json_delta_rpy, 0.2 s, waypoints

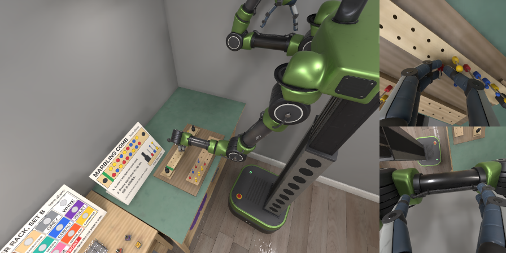R 260 -219 1526, 0 0 -100, 100 0 0, 126, tips 0 -75 146, 12 74 147, -12 74 147. L 590 259 855, 0 1 -100, 59 -81 -1, 1, tips 0 9 145, 12 -10 147, -12 -8 147. Base. Camera 77 759 1898, 42 -50 -76, -83 -55 -9

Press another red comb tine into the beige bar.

{"right": {"position": {"x": 0.2, "y": 0.0, "z": 0.0}}, "left": {"position": {"x": -0.4, "y": 0.6, "z": -7.9}, "grip": 0.00, "thumb": {"thumb_x": 0.0, "thumb_y": -3.9, "thumb_z": -1.0}, "index": {"index_x": 0.0, "index_y": 3.9, "index_z": -1.3}, "middle": {"middle_x": 0.0, "middle_y": 3.3, "middle_z": -1.1}}}
